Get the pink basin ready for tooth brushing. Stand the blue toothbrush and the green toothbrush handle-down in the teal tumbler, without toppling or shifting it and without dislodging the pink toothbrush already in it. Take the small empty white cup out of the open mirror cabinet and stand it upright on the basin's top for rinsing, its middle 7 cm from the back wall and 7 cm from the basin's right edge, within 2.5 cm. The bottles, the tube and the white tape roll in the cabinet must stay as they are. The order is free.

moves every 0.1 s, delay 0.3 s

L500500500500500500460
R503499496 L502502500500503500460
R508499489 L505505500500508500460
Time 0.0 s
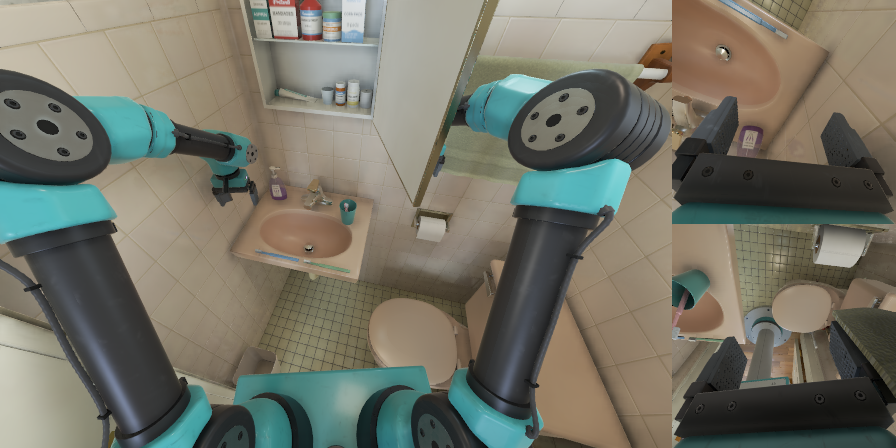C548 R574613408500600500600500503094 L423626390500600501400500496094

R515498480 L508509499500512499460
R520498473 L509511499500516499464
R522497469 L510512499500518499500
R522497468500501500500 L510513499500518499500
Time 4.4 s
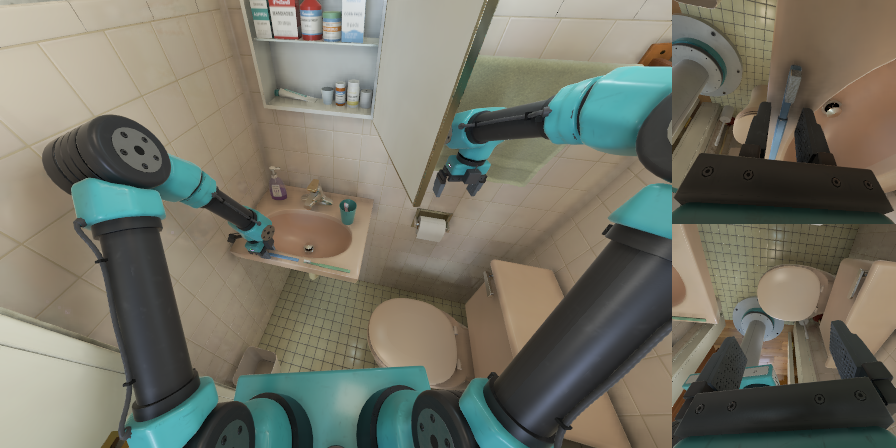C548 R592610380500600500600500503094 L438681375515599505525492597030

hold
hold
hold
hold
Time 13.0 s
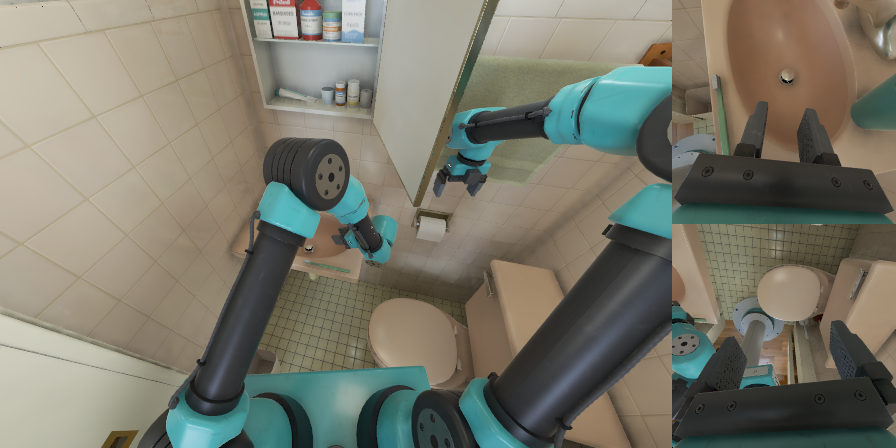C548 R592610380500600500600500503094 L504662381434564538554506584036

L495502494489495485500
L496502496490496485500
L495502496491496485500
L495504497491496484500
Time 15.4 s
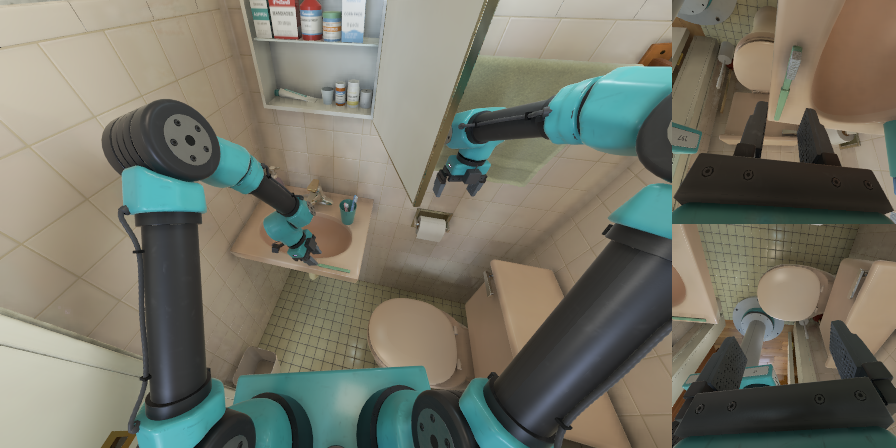C548 R592610380500600500600500503094 L484670362547588497525490596036

L503516501
L503519502
L501517501
L500514501
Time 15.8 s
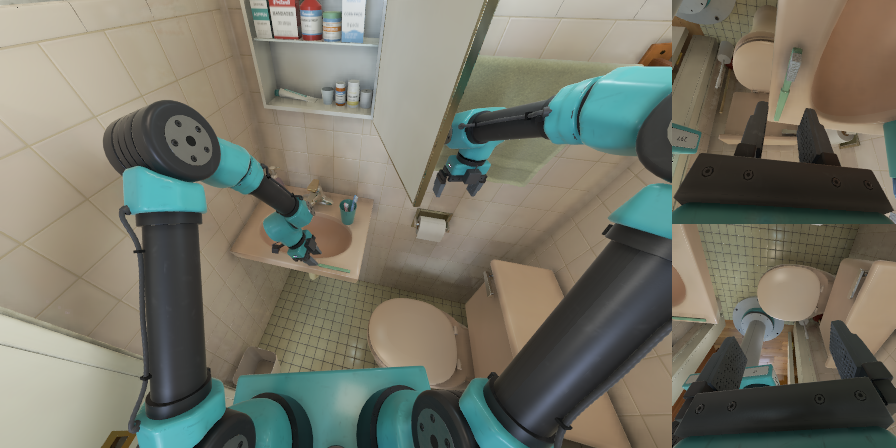C548 R592610380500600500600500503094 L485671362548588496525490596031

L500510501
hold
L500501500
L500501500500500500470
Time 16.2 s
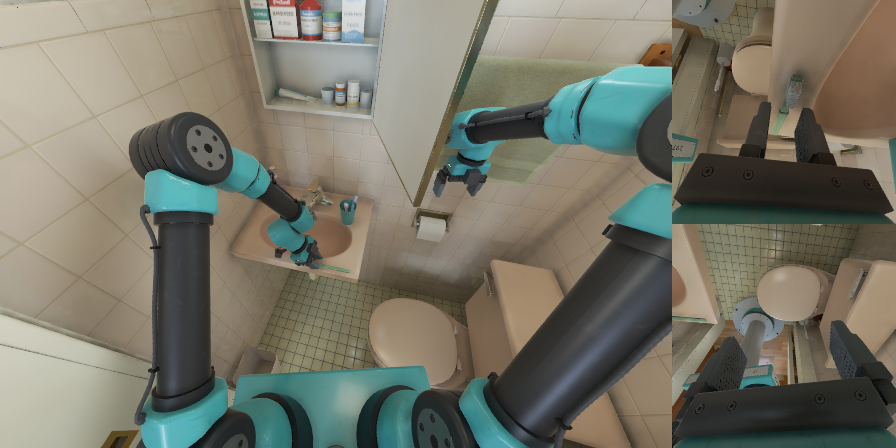C548 R592610380500600500600500503094 L485679363548588496525491596030

hold
hold
hold
hold
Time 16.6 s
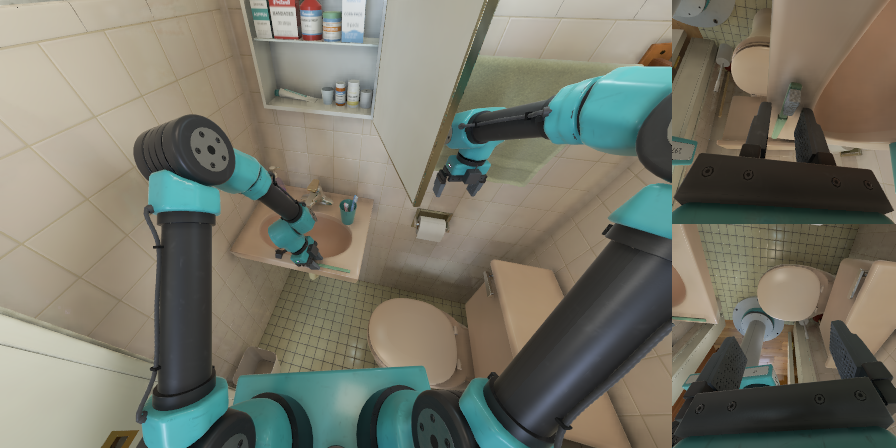C548 R592610380500600500600500503094 L485680363548588496525491596025

hold
hold
hold
L500486501500501500500
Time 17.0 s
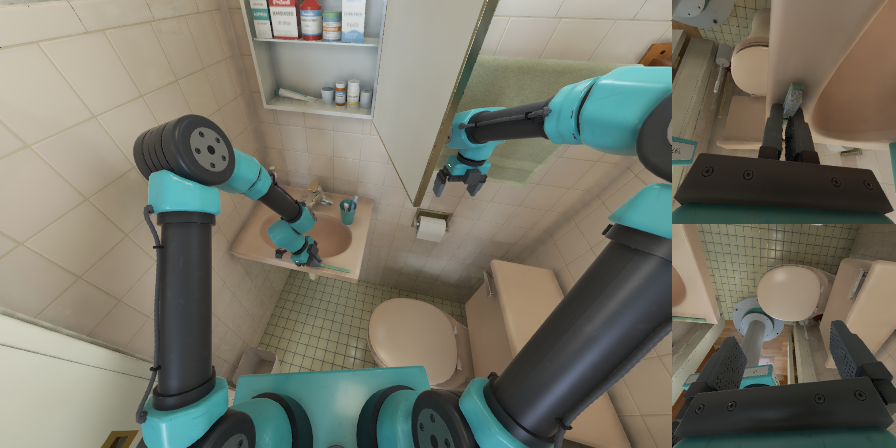C548 R592610380500600500600500503094 L485680363548588496525490596008

L500473502502502501500
L500469507508505503500
L500474511513508504500
L501480513515510504500
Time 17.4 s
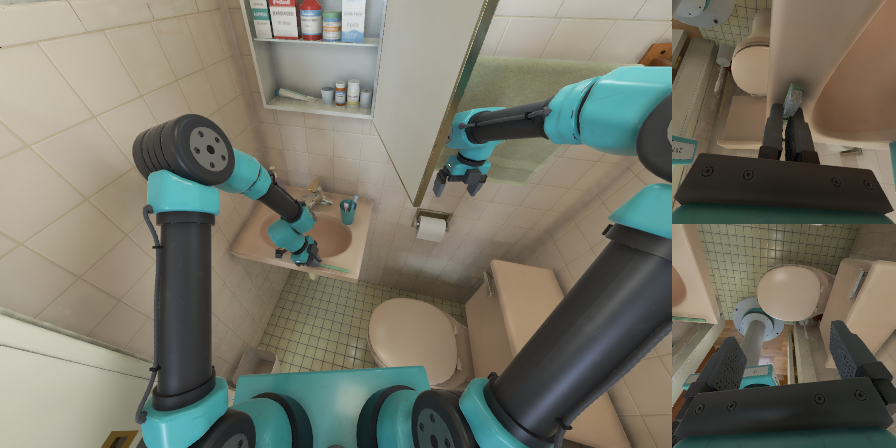C548 R592610380500600500600500503094 L485678363548588496526491596008

L501485513515511503500
L502488513515511503500
L503489513516510503500
L504490512516509503500
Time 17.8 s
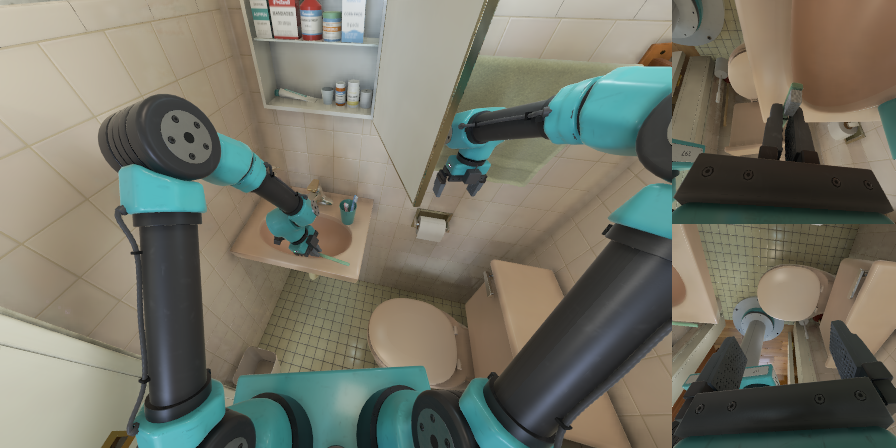C548 R592610380500600500600500503094 L486666367543590506536477590008

L504491511516510503500
L504491510516510503500
L505491510516510503500
L505491509516510502500
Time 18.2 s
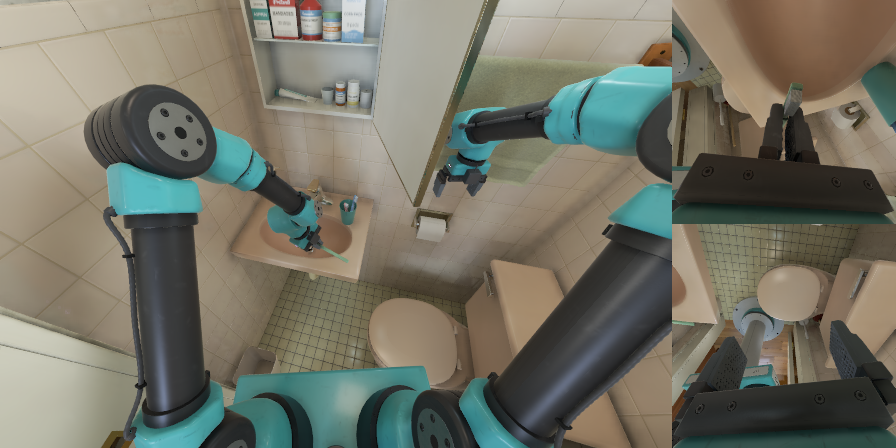C548 R592610380500600500600500503094 L487661373541589520551459576008

L505491510516509502500
L505491509516509502500
L504492510516509503500
L503491510516510502500
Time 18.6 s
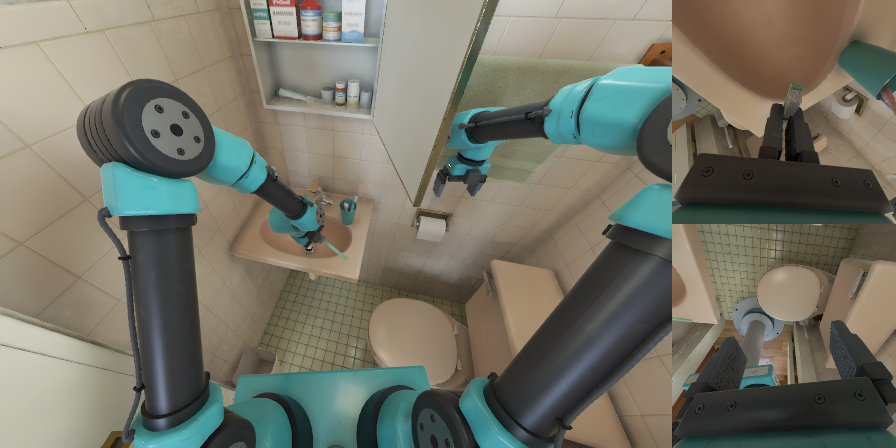C548 R592610380500600500600500503094 L489657377542584534563446556008

L503490510516510502500
L503489511516510502500
L503490512515510502500
L503489513515511501500
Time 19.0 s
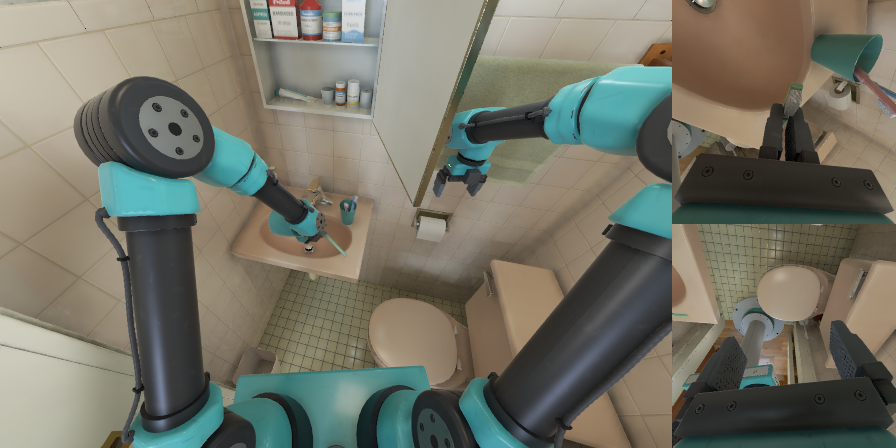C548 R592610380500600500600500503094 L491654381545576547571438532008

L503488514514512501500
L503487514513513501500
L502487515513513501500
L501487515513514500500
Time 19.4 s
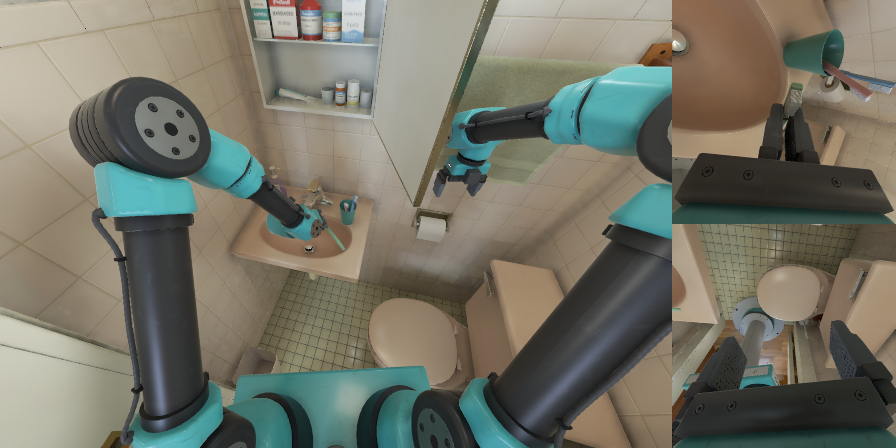C548 R592610380500600500600500503094 L492649386551565556576435505008

L500487515512515501500
L499487515511515501500
L500486514511515501500
L500484513511515502500
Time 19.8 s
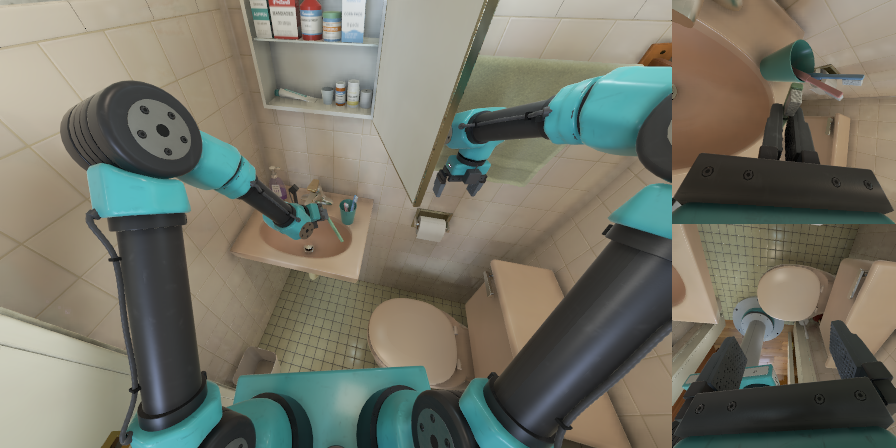C548 R592610380500600500600500503094 L493643393562555557575438477008

L500483512511515502500
L500482512511515502500
L502482510511515502500
L503480509511516502500
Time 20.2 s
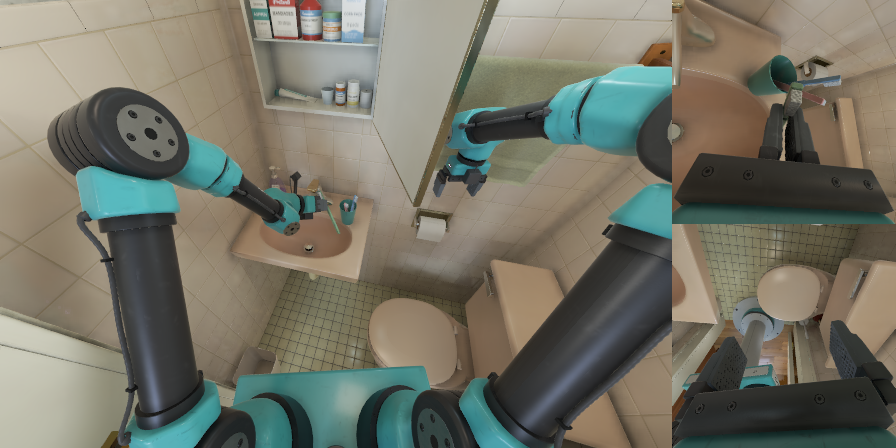C548 R592610380500600500600500503094 L493636400573547549568448448008

L504479507511515502500
L504478505511515503500
L505477503510515503500
L506477502510516503500
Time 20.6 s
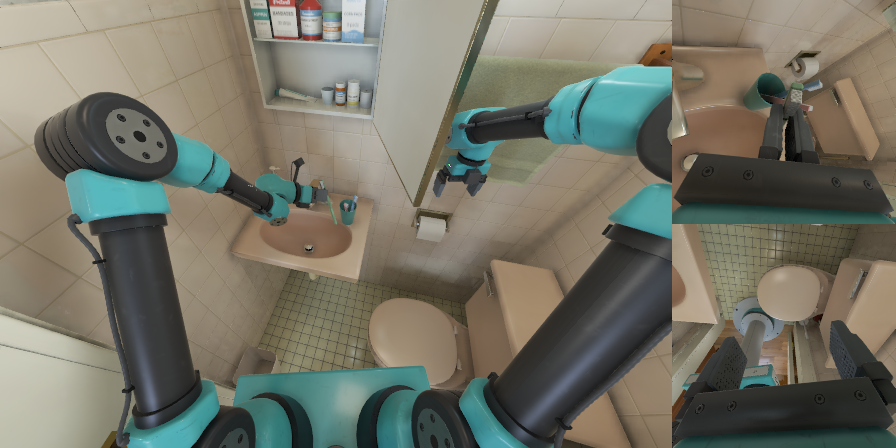C548 R592610380500600500600500503094 L494628403581543540557459429008

L507476501510516502500
L507476499509515502500
L508477497508514502500
L507481496507512502500
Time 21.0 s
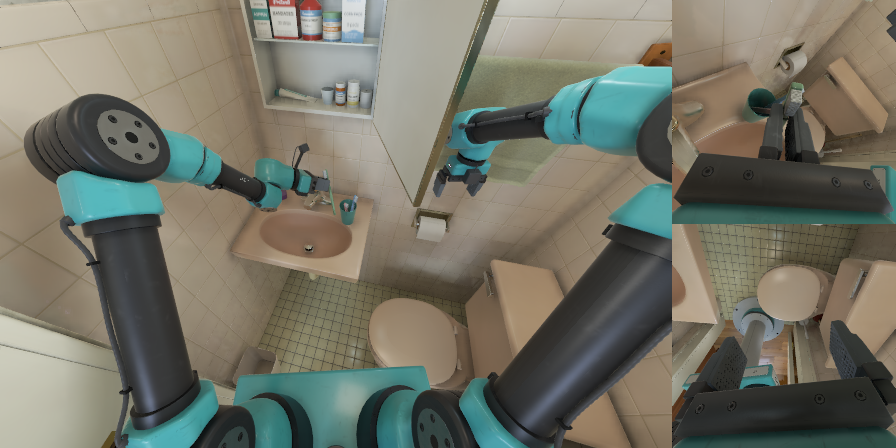C548 R592610380500600500600500503094 L496619405587542527540474412008

L505485497505510502500
L503491498503506501500
hold
L500500500
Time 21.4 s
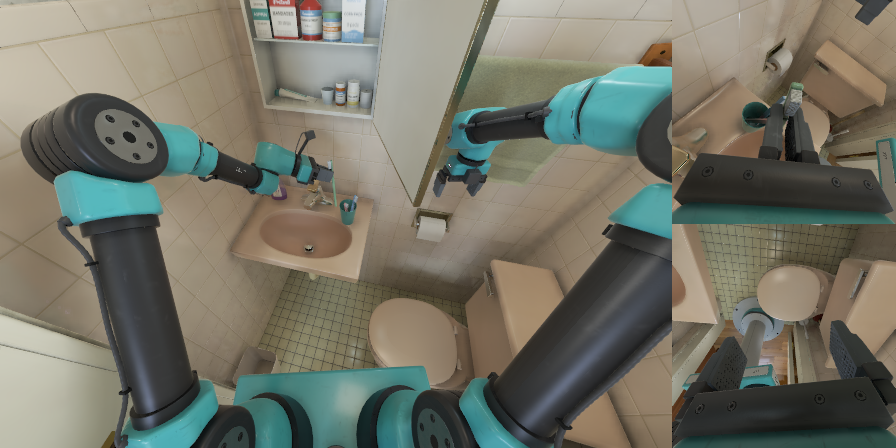C548 R592610380500600500600500503094 L499609404589543514522487403008

hold
L500501502501500499500
L503507508504502498500
L506514516508505497500
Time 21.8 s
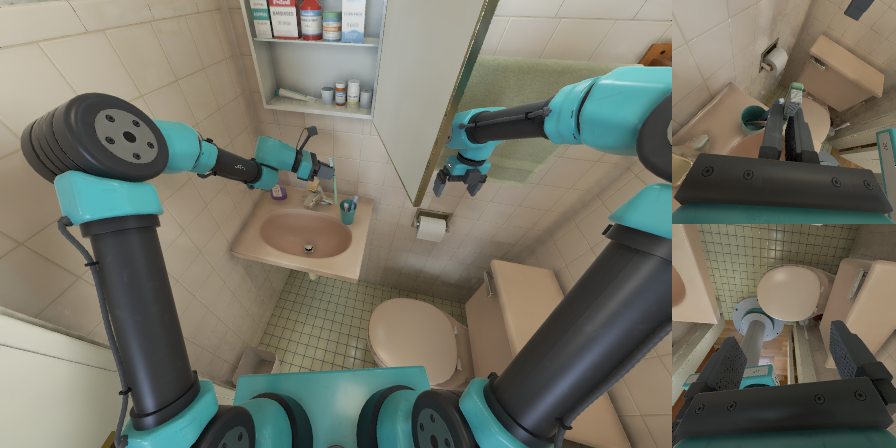C548 R592610380500600500600500503094 L500607403590543510516489402008

L508522519509506496500
L508526517509506496500
L507529511
L505529504502501499500
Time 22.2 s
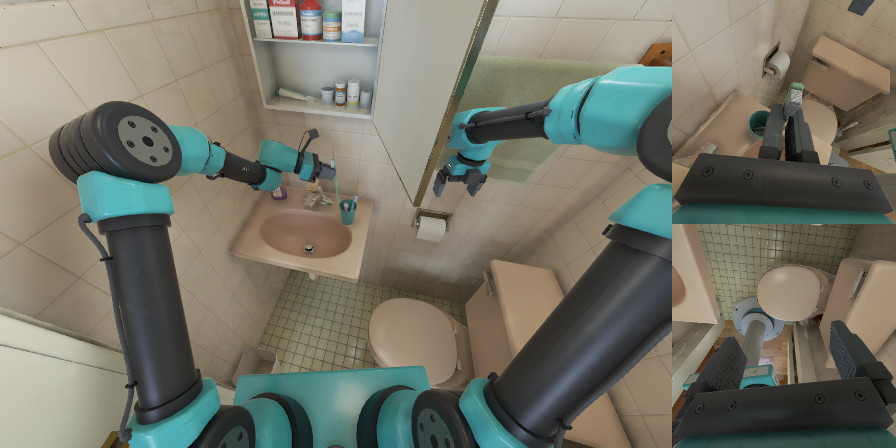C548 R592610380500600500600500503094 L502613409592538509510498401008

L503526501
L502523501
L502521501
L502520501
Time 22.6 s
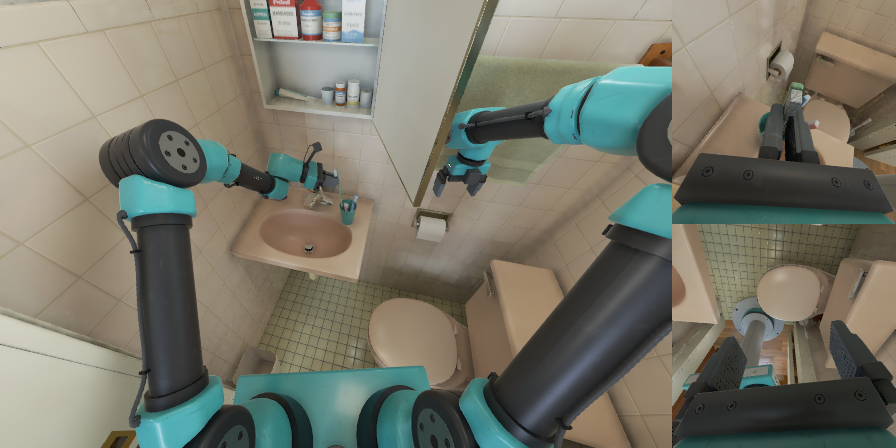C548 R592610380500600500600500503094 L504624412593536507507503400008

L502520501
L502520501
L502519500
L503519500
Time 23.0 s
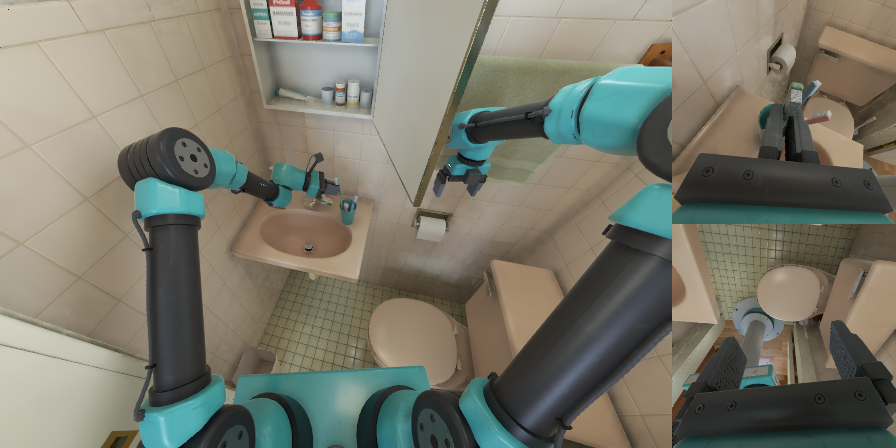C548 R592610380500600500600500503094 L505633412593536507507503400008

L502517501
L502514501
L501508500
L501502500500500500528
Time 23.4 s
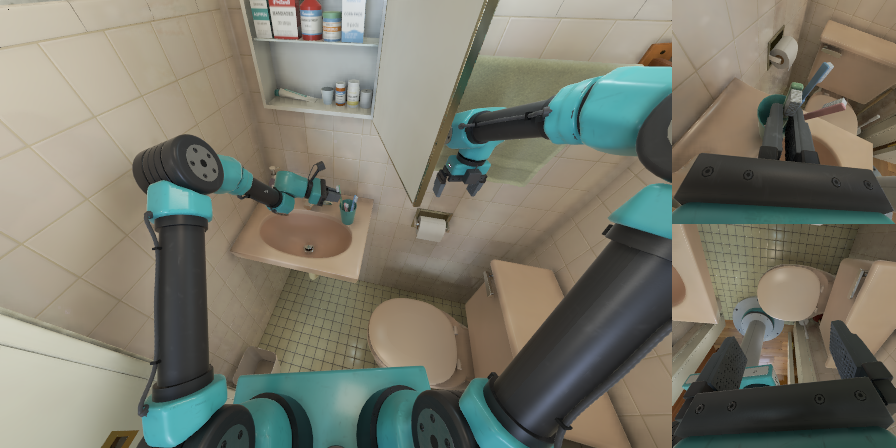C548 R592610380500600500600500503094 L506641413593536508507503400008

L500500500
hold
hold
hold
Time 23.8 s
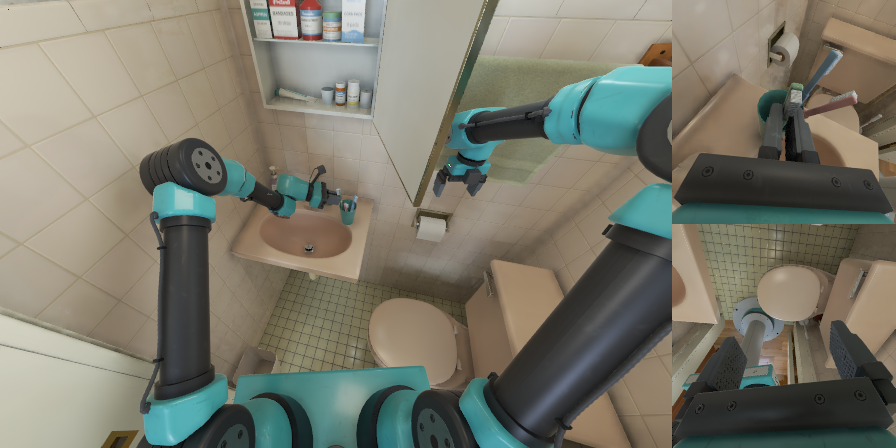C548 R592610380500600500600500503094 L507644413593536508507503400013

hold
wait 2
L490490498
L480479496500499499500
L476465499501497498500
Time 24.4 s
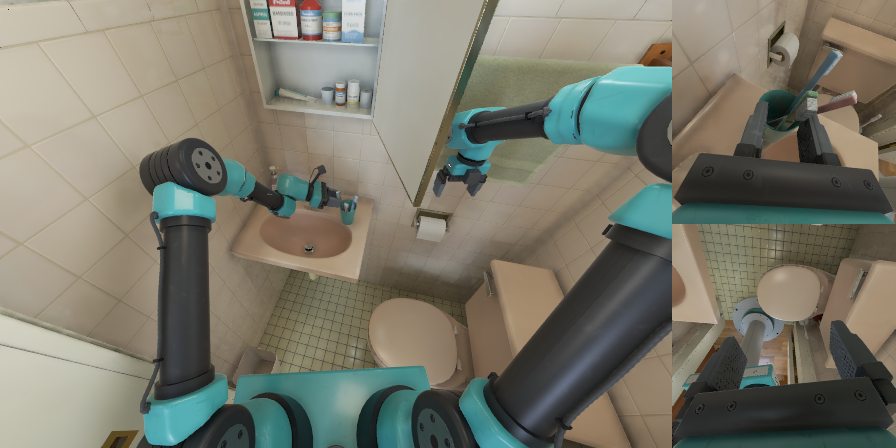C548 R592610380500600500600500503094 L507644413593536508507503400036

L479456504501495497519
L481448509501492496500
L485448512502491495500
L488446515502491494500
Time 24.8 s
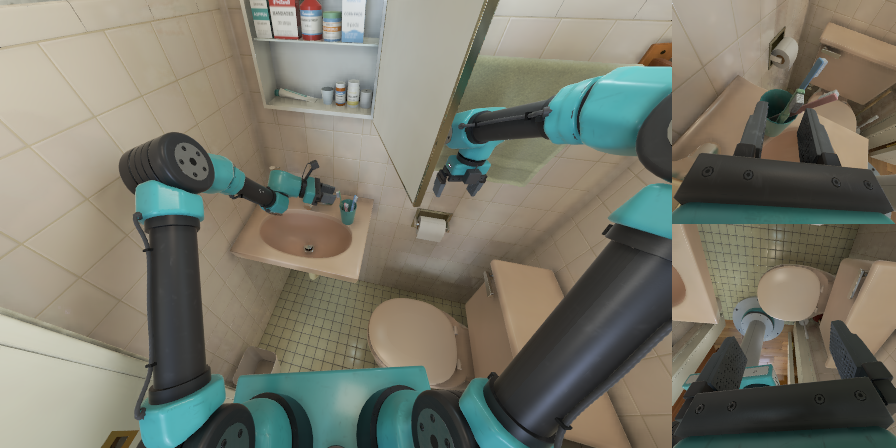C548 R592610380500600500600500503094 L500636412593535510509504400036

L490448518502491494500
L491446519502490494500
L491446519502490494500
L491448520502490494500
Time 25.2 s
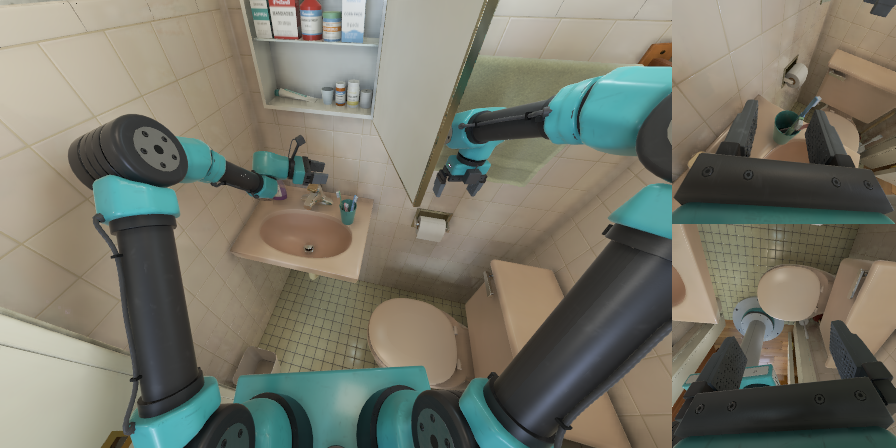C548 R592610380500600500600500503094 L493613417594528522521505402055

L490449521502490494500
L489449524502490494500
L488452528502489494500
L486458535502488493500
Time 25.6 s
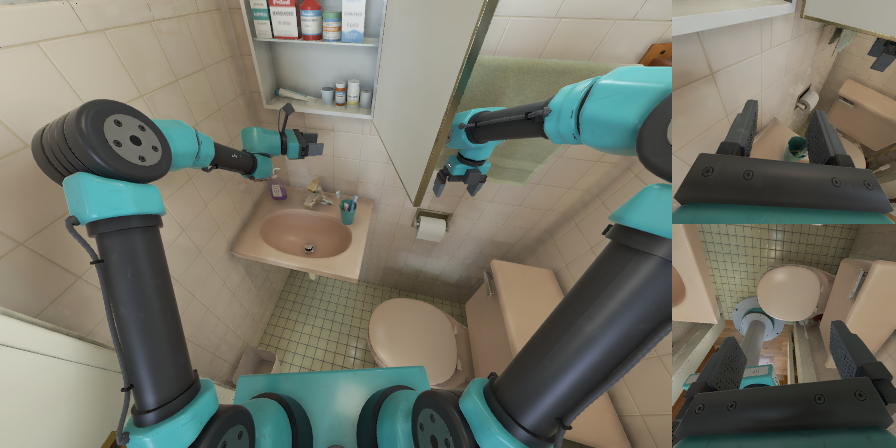C548 R592610380500600500600500503094 L489590425591519536536505407055

L487465540502487493500
L492476543502489493500
L499484540502491494500
L505492533501493496500
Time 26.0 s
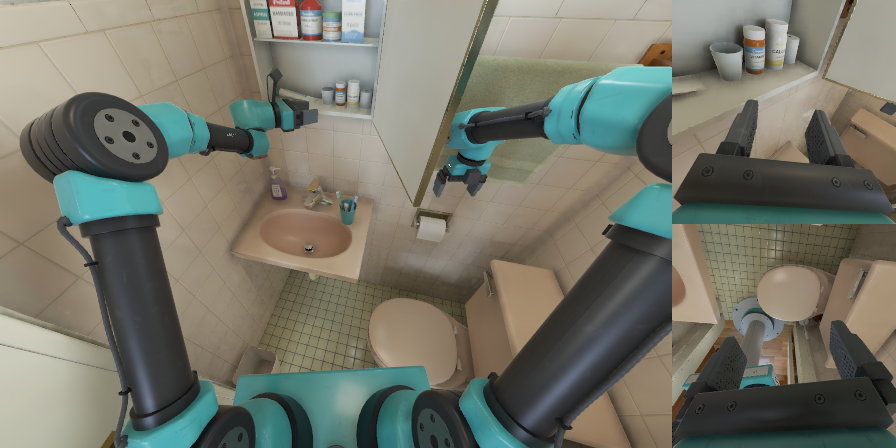C548 R592610380500600500600500503094 L484569437586509550550503414055

L510496521501496498500
L508500512
hold
hold
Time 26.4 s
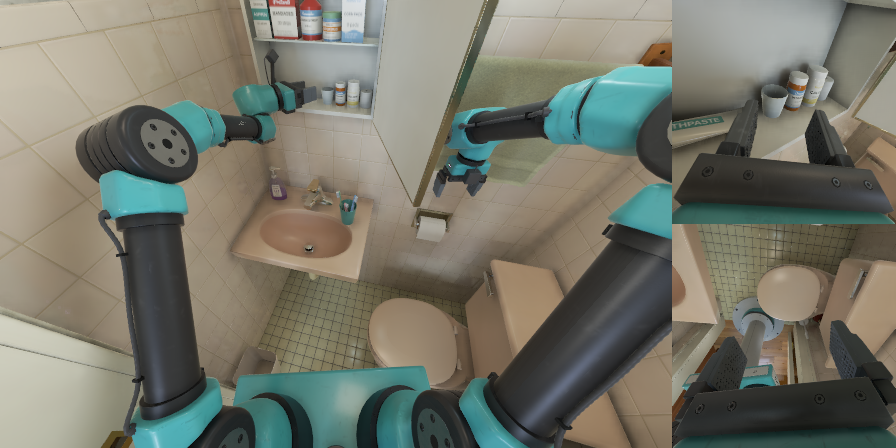C548 R592610380500600500600500503094 L483561453579501562562500421055

hold
L507502506
L513503513500499500500
L518504516
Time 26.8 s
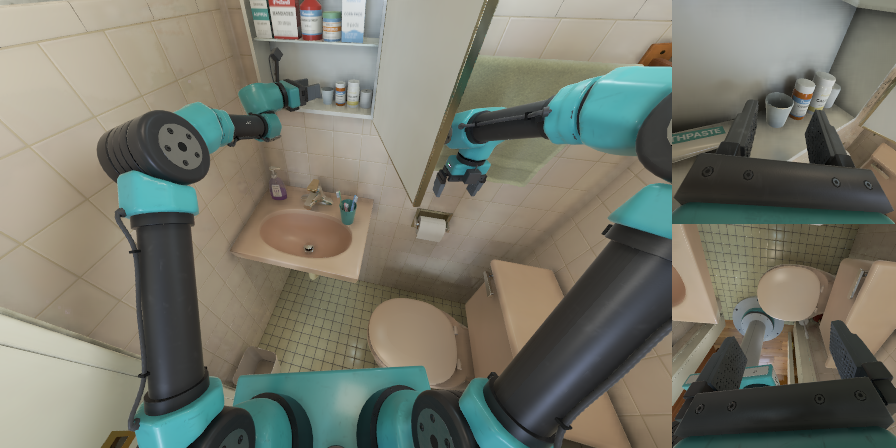C548 R592610380500600500600500503094 L485560456578500563563500422055

L517502515500499500500
L516503514500499500500
L514501512
L511500509
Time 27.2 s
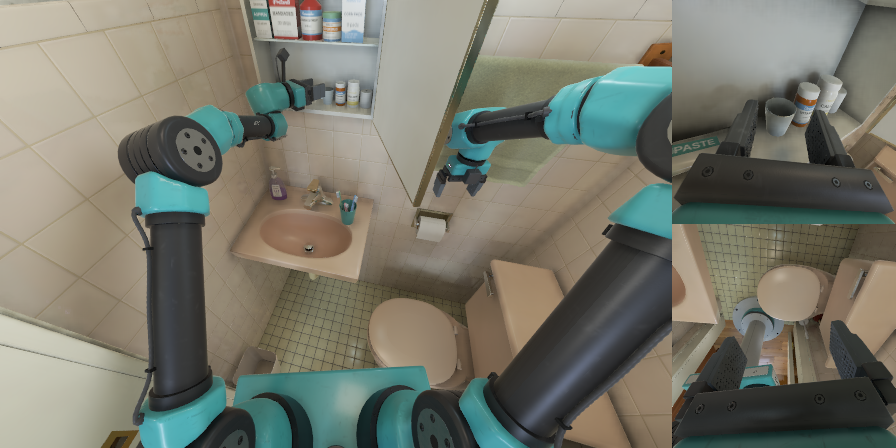C548 R592610380500600500600500503094 L490561461577500563563500423055

L508501507
hold
hold
hold
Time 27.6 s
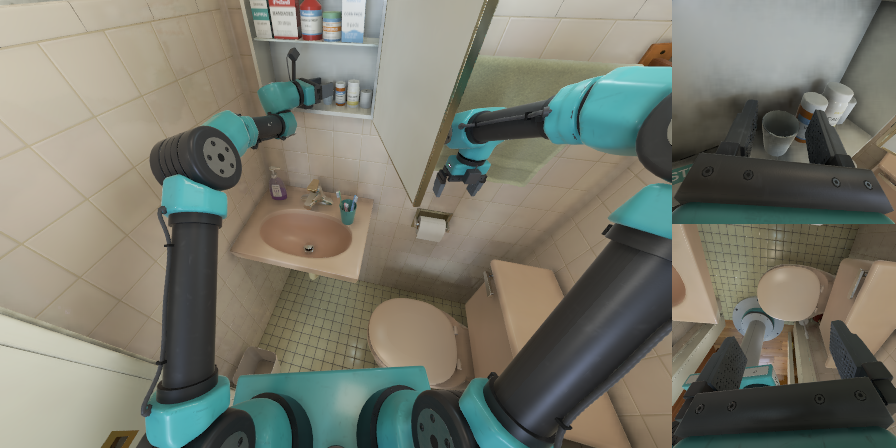C548 R592610380500600500600500503094 L496562466577500564564500423055

L500500500500500500497
hold
L500500500500500500497
hold
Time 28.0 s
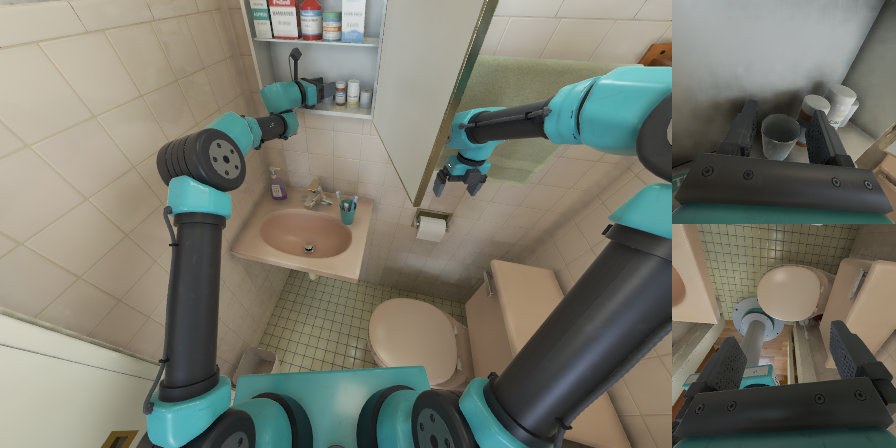C548 R592610380500600500600500503094 L497562467577500564564500423055

L500500500500500500497
hold
L500500500500500500497
hold
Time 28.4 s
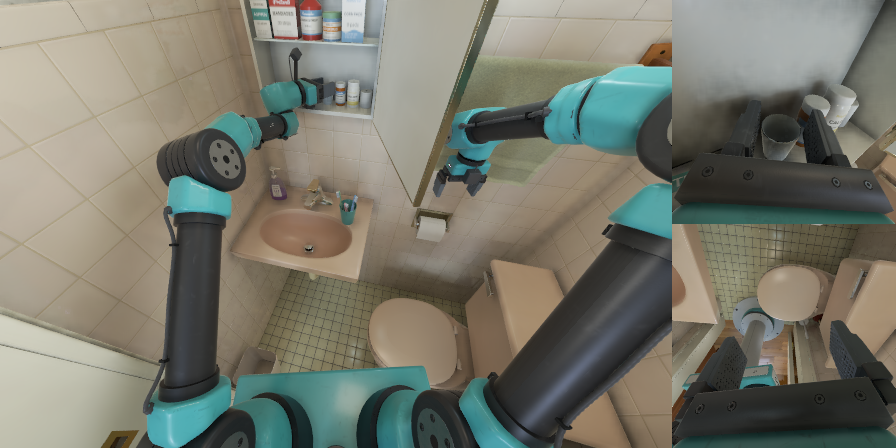C548 R592610380500600500600500503094 L497562467577500564564500423049

L500500500500500500497
hold
hold
L500500500500500500497
hold
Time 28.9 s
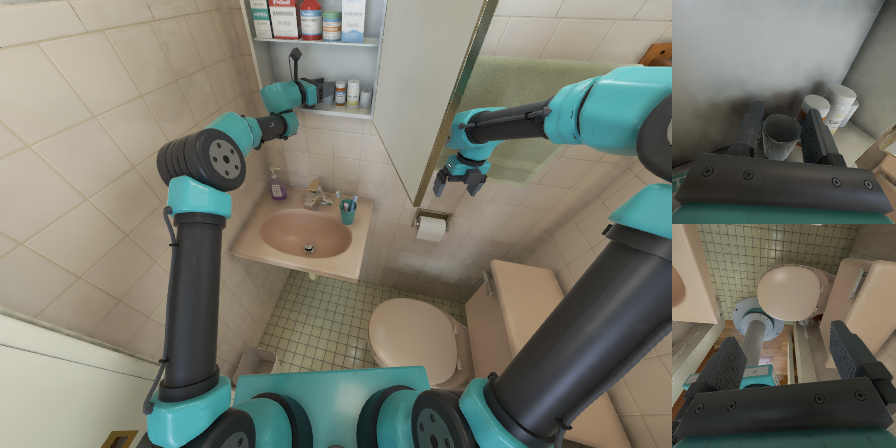C548 R592610380500600500600500503094 L497562467577500564564500423043

hold
L497497495
L493495490
L491495486
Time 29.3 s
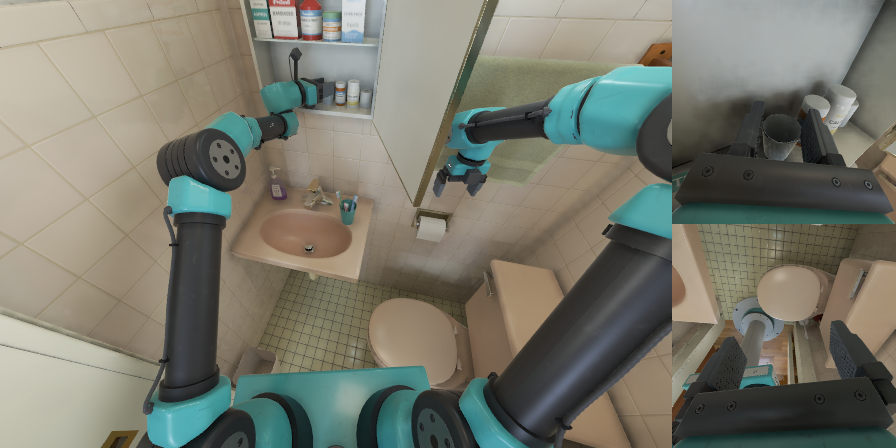C548 R592610380500600500600500503094 L497562467577500564564500423042

L491498483
L489498474
L486497465499500500500
L484493462495500503500
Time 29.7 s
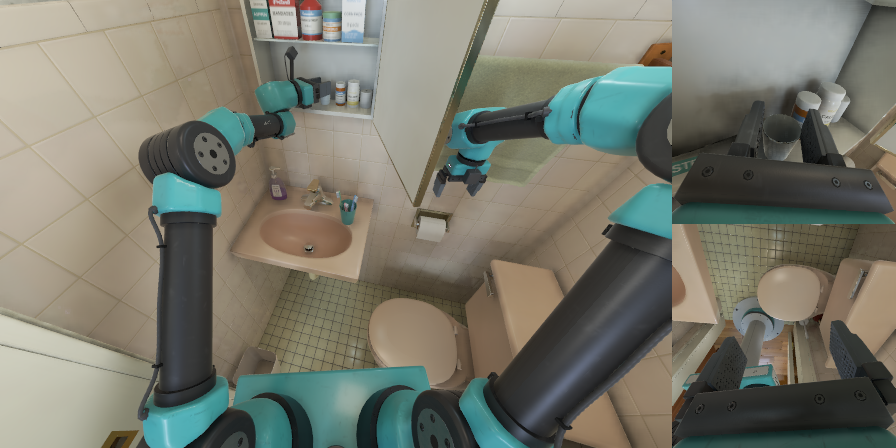C548 R592610380500600500600500503094 L493560461577500564564500423042

L485492466491501506500
L488492478488498509500
L491496491487494510500
L494499499489490509500
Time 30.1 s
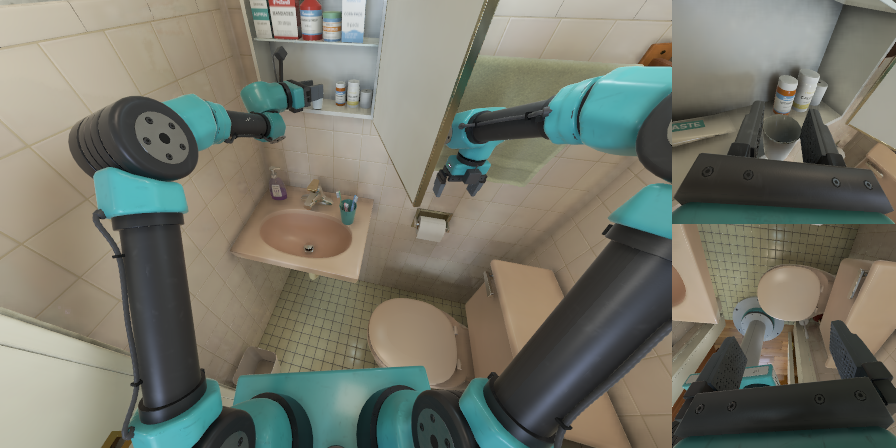C548 R592610380500600500600500503094 L488559448577505564564498423042

L496503501491487509500
L501505500493485509500
L503508499495484508500
L505512496495483508500
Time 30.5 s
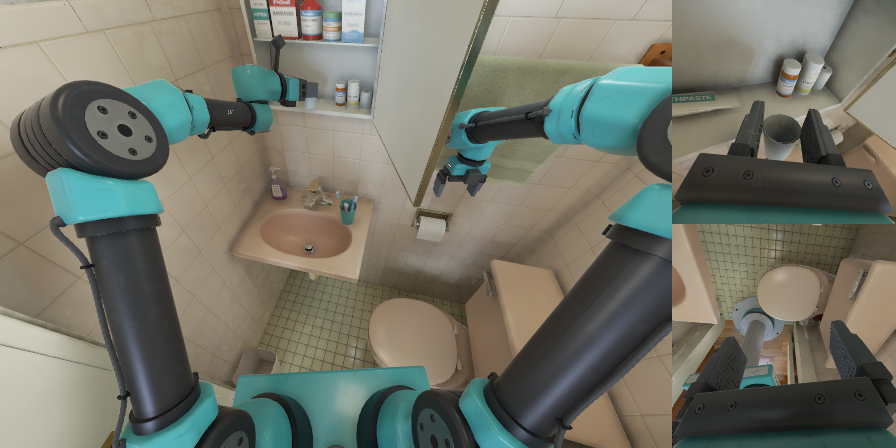C548 R592610380500600500600500503094 L484558444565528571574495433042

L506514494496483508500
L505516492496484508500
L505519491496484508500
L505522491497483508500
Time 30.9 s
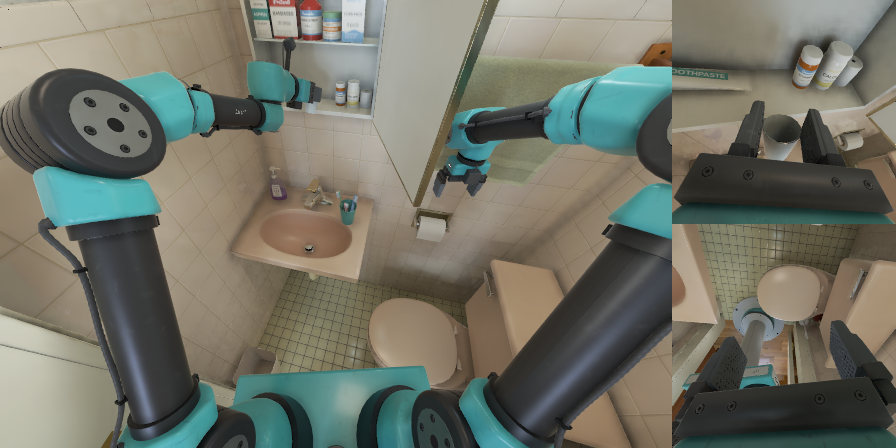C548 R592610380500600500600500503094 L486562443542540582589501454042

L505525492498483508500
L504527494499483507500
L506529497500483507500
L508532500502483505500
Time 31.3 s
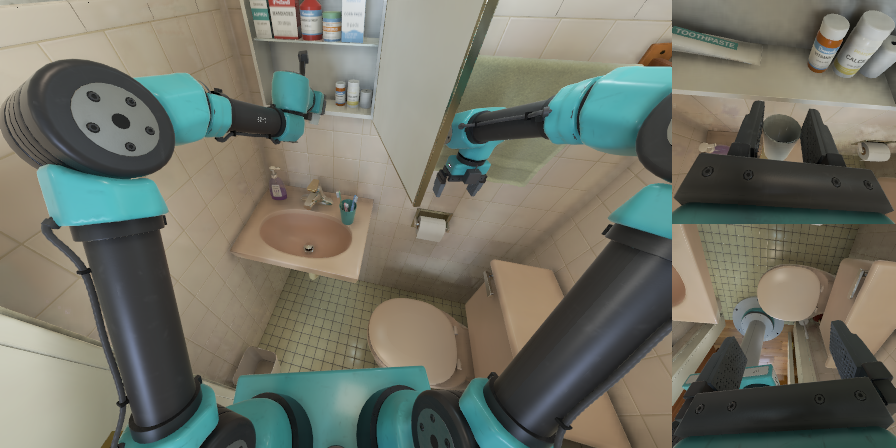C548 R592610380500600500600500503094 L487570440519546586596509474042

L511534502504483504500
L513536503507483503500
L515538501508483502500
L518539497510484502500
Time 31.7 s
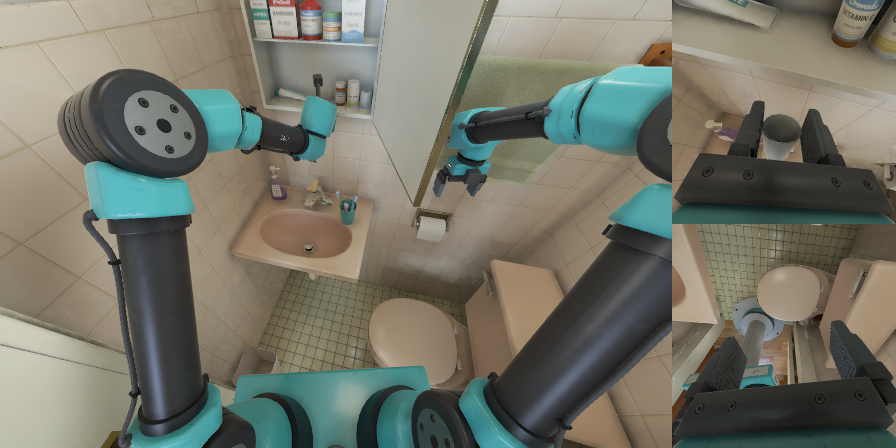C548 R592610380500600500600500503094 L490583439493546589599517499042

L520538493511485502500
L521535492511486502500
L523532492511485502500
L525529494511485501500
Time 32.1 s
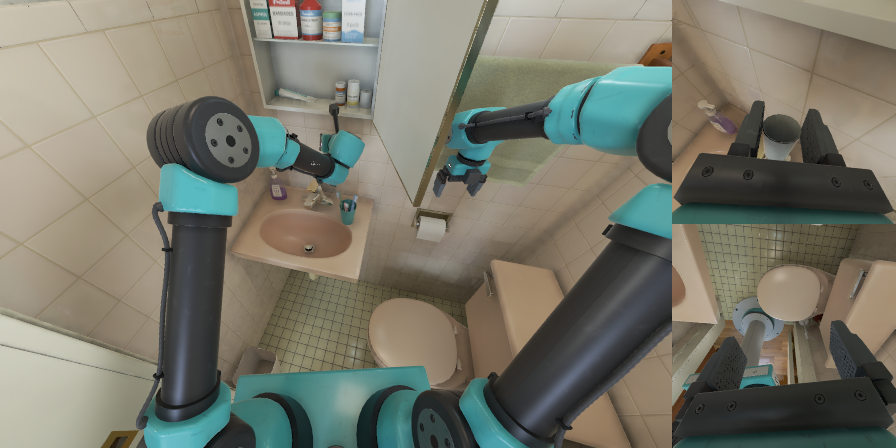C548 R592610380500600500600500503094 L497600438470533589595518526042

L528527496511485501500
L529526498509484502500
L530526500508483501500
L529528501507482500500
